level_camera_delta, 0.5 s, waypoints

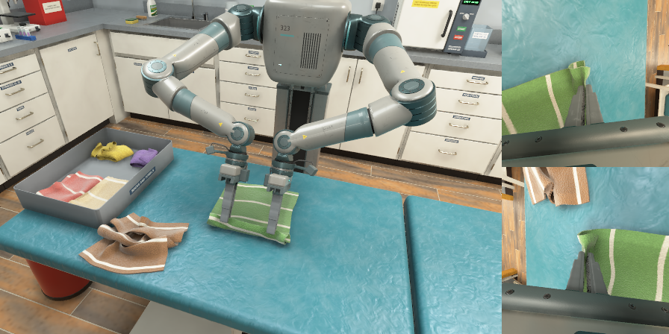R -60 687 738, -17 87 -46, 27 49 83, 6. L 78 686 692, -15 88 -46, -28 -48 -83, 4. Base. Camera 724, 1 56 83, 100 -3 0

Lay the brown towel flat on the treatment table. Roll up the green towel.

R508505524455499514497 L507505524454500515499 B500500500
